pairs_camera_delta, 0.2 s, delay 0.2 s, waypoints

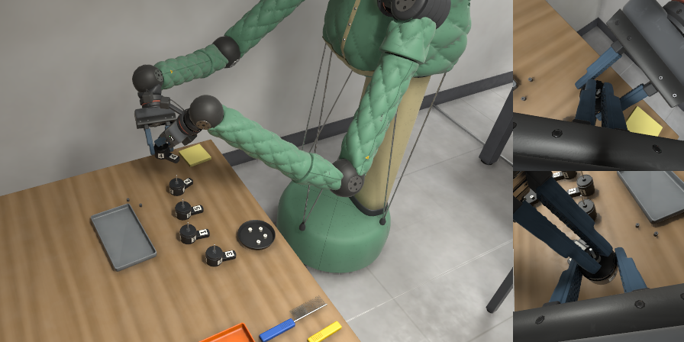R -273 -64 1429, 21 97 -10, -94 17 -30, 43. L -269 -87 1408, -68 30 67, 42 -58 69, 9. Camera 1829, 7 -74 -66

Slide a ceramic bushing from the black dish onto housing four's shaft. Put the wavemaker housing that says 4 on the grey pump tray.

R: position x=+0 y=+0 z=-1 rotation rx=+0.2 ry=-0.6 rz=-0.1 grip=-10 | L: position x=+0 y=+0 z=+1 rotation rx=-0.4 ry=+0.2 rz=-0.2 grip=+7
